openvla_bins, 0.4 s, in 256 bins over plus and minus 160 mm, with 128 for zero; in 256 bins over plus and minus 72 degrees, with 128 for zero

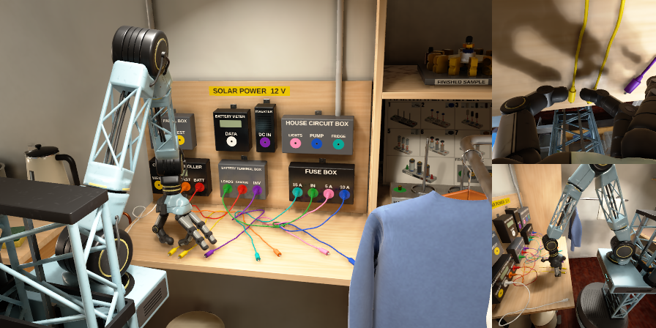R -234 269 1627, 5 99 16, 92 2 -38, 18, tips 0 -22 158, 30 124 157, 0 20 161, -30 124 157. Base. Camera 836, -5 -93 -35

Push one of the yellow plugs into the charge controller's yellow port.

129 141 133 130 129 128 31 128 128 128 128 128 128 128 128 128 128 128 128 128 128 128
